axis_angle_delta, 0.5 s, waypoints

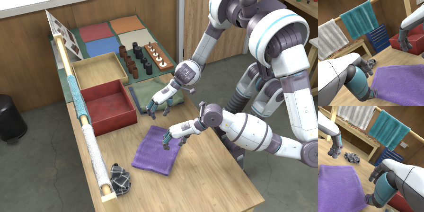R 556 38 149, 22 5 -97, 97 7 22, 46, tips 21 25 153, 30 91 155, 6 91 154. L 555 240 144, 21 -11 -97, -97 9 -22, 46, tips 21 -25 153, 30 -91 154, 6 -91 155. Base. Camera 868 1005 1221, -22 -67 -71, -94 35 -4

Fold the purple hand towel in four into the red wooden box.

right position: 8.7 3.2 -4.8; rotation: -0.01 0.25 0.97 34.8; gripper: 4.6; thumb: 0.0 0.0 0.0
left position: 0.2 -3.8 -4.4; rotation: -0.07 0.23 0.97 33.3; gripper: 4.7; thumb: 0.0 0.1 0.0
base: 0.0 0.0 0.0
